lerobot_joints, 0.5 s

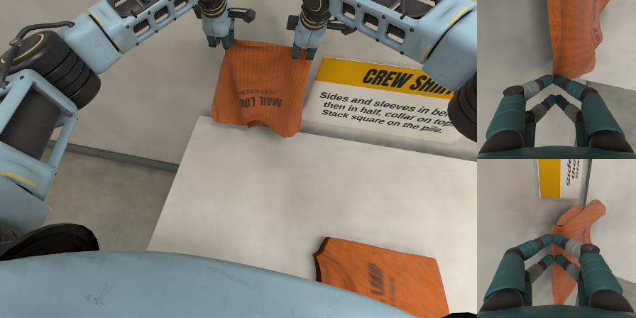R joints 98 7 -100 54 78 -67 -129, 696 -45 1216, 50 0 -87, -87 0 -50, 0, tips 19 -13 130, 19 1 130, -19 5 130, -19 -12 131. L joints 82 27 -73 68 60 -77 39, 696 172 1216, 49 0 -87, -87 1 -49, 0, tips 19 2 130, 19 -12 130, -19 -7 132, -19 4 132. Torso joints 902. Base. Head 12 60. Camera 127 14 1584, 48 10 -87, 20 -98 0
{"right_j1.pos": 97.6, "right_j2.pos": 7.4, "right_j3.pos": -100.1, "right_j4.pos": 54.3, "right_j5.pos": 78.1, "right_j6.pos": -66.6, "right_j7.pos": -128.7, "right_grip.pos": 0, "right_thumb_x.pos": 18.5, "right_thumb_y.pos": -12.8, "right_thumb_z.pos": 130.1, "right_index_x.pos": 18.6, "right_index_y.pos": 1.1, "right_index_z.pos": 129.8, "right_middle_x.pos": -18.6, "right_middle_y.pos": 4.7, "right_middle_z.pos": 130.4, "right_ring_x.pos": -18.6, "right_ring_y.pos": -11.8, "right_ring_z.pos": 130.6, "left_j1.pos": 82.3, "left_j2.pos": 27.3, "left_j3.pos": -72.5, "left_j4.pos": 68.0, "left_j5.pos": 59.6, "left_j6.pos": -76.6, "left_j7.pos": 38.7, "left_grip.pos": 0, "left_thumb_x.pos": 18.6, "left_thumb_y.pos": 2.3, "left_thumb_z.pos": 130.4, "left_index_x.pos": 18.6, "left_index_y.pos": -12.5, "left_index_z.pos": 130.4, "left_middle_x.pos": -18.6, "left_middle_y.pos": -6.6, "left_middle_z.pos": 132.2, "left_ring_x.pos": -18.6, "left_ring_y.pos": 3.7, "left_ring_z.pos": 132.0, "t1.pos": 901.6, "forward.pos": 0.0, "left.pos": 0.0, "turn_left.pos": 0.0, "pan.pos": 11.6, "tilt.pos": 60.2}

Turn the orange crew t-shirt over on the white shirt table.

{"right_j1.pos": 97.3, "right_j2.pos": 6.7, "right_j3.pos": -100.0, "right_j4.pos": 52.8, "right_j5.pos": 78.4, "right_j6.pos": -66.4, "right_j7.pos": -129.6, "right_grip.pos": 0, "right_thumb_x.pos": 18.6, "right_thumb_y.pos": -1.8, "right_thumb_z.pos": 125.8, "right_index_x.pos": 18.6, "right_index_y.pos": -15.8, "right_index_z.pos": 119.8, "right_middle_x.pos": -18.6, "right_middle_y.pos": -13.4, "right_middle_z.pos": 120.2, "right_ring_x.pos": -18.6, "right_ring_y.pos": 7.1, "right_ring_z.pos": 121.5, "left_j1.pos": 82.3, "left_j2.pos": 26.7, "left_j3.pos": -72.6, "left_j4.pos": 66.6, "left_j5.pos": 59.7, "left_j6.pos": -76.3, "left_j7.pos": 38.0, "left_grip.pos": 0, "left_thumb_x.pos": 18.6, "left_thumb_y.pos": -9.7, "left_thumb_z.pos": 123.9, "left_index_x.pos": 18.6, "left_index_y.pos": 6.2, "left_index_z.pos": 121.8, "left_middle_x.pos": -18.6, "left_middle_y.pos": 16.5, "left_middle_z.pos": 119.4, "left_ring_x.pos": -18.6, "left_ring_y.pos": -18.5, "left_ring_z.pos": 118.9, "t1.pos": 901.7, "forward.pos": 0.5, "left.pos": -0.6, "turn_left.pos": 0.0, "pan.pos": 11.5, "tilt.pos": 60.2}
